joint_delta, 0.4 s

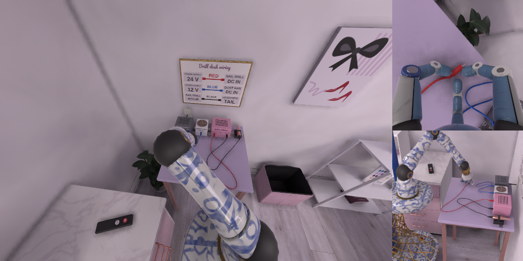R joints -60 50 -40 110 -85 -44 125, 487 328 18, 17 46 -87, 96 11 25, 21, tips 0 -21 132, 15 9 132, -15 9 131. Torso joints 517. Base. Head 4 46. Camera 21 156 743, 70 4 -72, 6 -100 0

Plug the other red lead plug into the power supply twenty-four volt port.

R505513507489510502496502t500501500i502501501m498502501 B500500500
